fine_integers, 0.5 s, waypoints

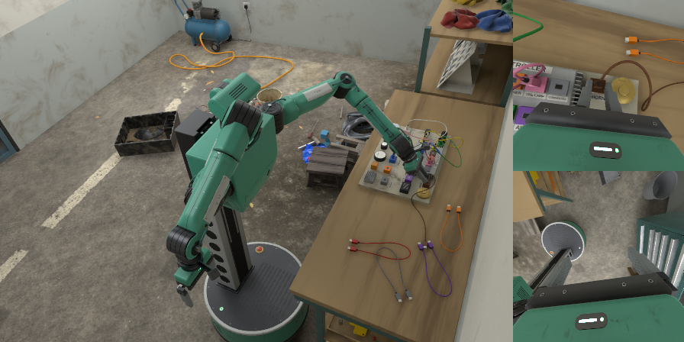R 261 -537 420, 0 0 -100, 0 -100 0, 110. L 693 509 64, 64 0 -77, 1 -100 0, 24. Base. Camera 833 -966 1471, -43 59 -68, 87 49 -12
26084,-53716,42030,31407,0,-30,11000,69338,50903,6425,-29521,-117,-10724,2382,0,0,0

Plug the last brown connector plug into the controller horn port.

26098,-53687,42013,31414,2,-44,11000,66951,50957,14566,-29840,-952,-9387,2382,10,0,0
